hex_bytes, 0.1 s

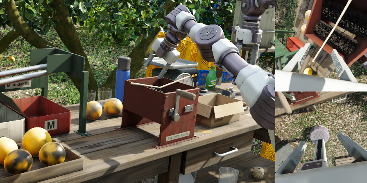R 440 256 1540, 0 100 0, 75 0 66, 104. L 94 338 1678, -36 87 34, 72 49 -49, 69. Camera 1461, 2 25 97, 100 -8 0

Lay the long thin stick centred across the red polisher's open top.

8008008008008008000007DE81370880080080000E
